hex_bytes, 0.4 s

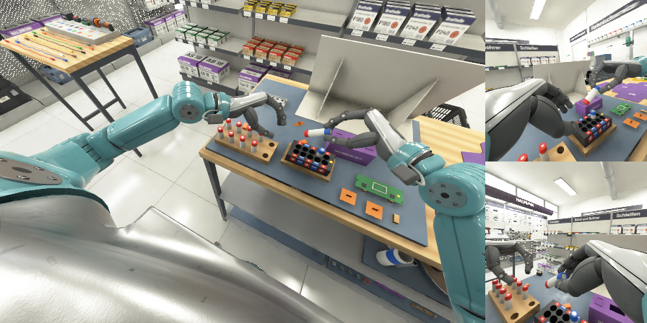R 211 296 294, -65 60 47, 21 -45 87, 11, tips 15 32 124, 24 58 125, 6 59 125. L 86 319 331, 68 70 -24, -63 37 -68, 28, tips 15 -25 124, 24 -68 126, 6 -68 126. Base. Camera 477, 0 82 57, 100 0 0

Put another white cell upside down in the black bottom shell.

79183E8E89974F88B7FFF80B80F7F37FA7F27FF8008008006BE8AB81D67E4BB70EB47800800800800800800800800800800800800
